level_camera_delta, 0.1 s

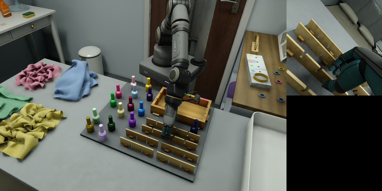R 104 599 505, 0 100 1, -42 1 -91, 22, tips 13 21 105, 18 55 106, 4 56 105. Base. Camera 1439, 1 64 77, 100 -1 0

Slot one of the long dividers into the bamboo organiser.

R500520499500500500490t500505500i500494500m500495500 B500500500
